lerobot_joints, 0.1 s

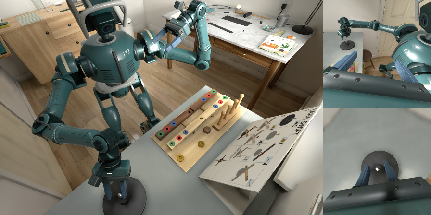R joints 83 27 -69 74 -131 93 65, 653 -212 116, 48 -23 -85, -43 -90 1, 40. L joints 65 47 5 122 -50 97 -6, 271 182 366, 6 -89 -45, -99 -1 -13, 110. Torso joints 248. Base. Camera 849 -111 716, -58 27 -77, 48 88 -5
{"right_j1.pos": 83.2, "right_j2.pos": 26.9, "right_j3.pos": -69.2, "right_j4.pos": 74.1, "right_j5.pos": -131.1, "right_j6.pos": 93.0, "right_j7.pos": 64.9, "right_grip.pos": 36, "left_j1.pos": 65.1, "left_j2.pos": 47.0, "left_j3.pos": 4.5, "left_j4.pos": 122.0, "left_j5.pos": -49.5, "left_j6.pos": 96.8, "left_j7.pos": -5.7, "left_grip.pos": 100, "t1.pos": 248.4, "forward.pos": 0.0, "left.pos": 0.0, "turn_left.pos": 0.0}

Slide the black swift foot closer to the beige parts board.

{"right_j1.pos": 81.5, "right_j2.pos": 26.4, "right_j3.pos": -70.0, "right_j4.pos": 72.3, "right_j5.pos": -132.2, "right_j6.pos": 90.4, "right_j7.pos": 64.9, "right_grip.pos": 28, "left_j1.pos": 65.2, "left_j2.pos": 47.0, "left_j3.pos": 4.5, "left_j4.pos": 122.0, "left_j5.pos": -49.5, "left_j6.pos": 96.8, "left_j7.pos": -5.7, "left_grip.pos": 100, "t1.pos": 248.3, "forward.pos": -0.1, "left.pos": -0.1, "turn_left.pos": 0.0}
